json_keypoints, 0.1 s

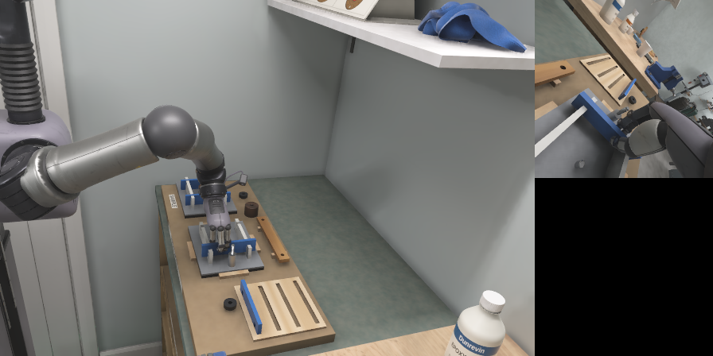R 441 -122 73, 3 -3 -100, -4 -100 2, 4, tips 13 31 104, 20 47 105, 5 47 105, -8 36 47. Base. Camera 236 -925 679, 31 84 -45, 95 -31 9
{"arm": {"points": [438.0, -118.7, 192.7, 441.5, -110.0, 72.5, 440.6, -133.6, 73.1], "thumb": [12.5, 30.8, 104.3], "index": [19.7, 46.5, 105.1], "middle": [5.0, 47.5, 104.8], "ring": [-8.2, 35.8, 47.2]}, "base": [0.0, 0.0, 0.000]}

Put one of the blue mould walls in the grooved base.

{"arm": {"points": [437.7, -119.0, 184.0, 441.1, -112.1, 63.9, 440.4, -132.1, 64.4], "thumb": [13.8, 41.3, 100.2], "index": [18.7, 40.4, 102.9], "middle": [4.5, 42.6, 102.4], "ring": [-8.2, 35.9, 47.2]}, "base": [-0.3, 0.1, 0.000]}
